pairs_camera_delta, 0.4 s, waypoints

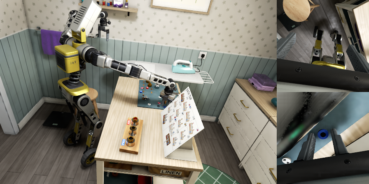R 218 110 1424, -12 84 53, 83 38 -41, 34. L -333 -515 1671, -11 84 53, 72 44 -54, 110. Base. Camera 852, 11 -84 -53

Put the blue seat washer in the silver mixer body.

R: position x=+0 y=+3 z=+2 rotation rx=+0.0 ry=+0.1 rz=-0.1 | L: position x=+0 y=+0 z=+0
